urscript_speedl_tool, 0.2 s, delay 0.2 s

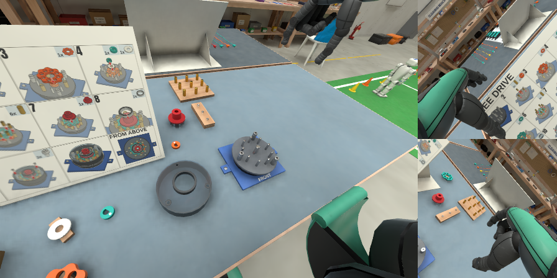R 224 98 377, -9 99 9, -74 -13 66, 49, tips 15 3 125, 16 90 125, 6 43 75, -10 40 66, -21 39 60. L -409 53 177, -2 98 18, 9 18 -98, 96, tips 15 12 123, 21 -106 124, 4 -106 125, -13 -107 122, -28 -104 102. Base. Head -26 35. Camera 1166, 9 75 65, 99 -12 0

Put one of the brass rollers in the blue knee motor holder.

speedl(in_tool([0.016, 0.203, 0.169, 0.09, 0.04, -0.12]), a=5) # right
rq_move(187) # right
set_thumb([0.000, 0.015, 0.000]) # right
set_index([0.000, -0.026, 0.001]) # right
set_middle([0.000, 0.000, 0.000]) # right
set_ring([0.000, 0.000, 0.000]) # right
set_little([0.000, 0.000, 0.000]) # right
speedl(in_tool([0.000, 0.000, 0.000, 0.00, 0.00, 0.00]), a=5) # left
rq_move(0) # left
set_thumb([0.000, 0.000, 0.000]) # left
set_index([0.000, 0.000, 0.000]) # left
set_middle([0.000, 0.000, 0.000]) # left
set_ring([0.000, 0.000, 0.000]) # left
set_little([0.000, 0.000, 0.000]) # left
set_base([0.000, 0.000, 0.00])
set_head([0.00, 0.00])
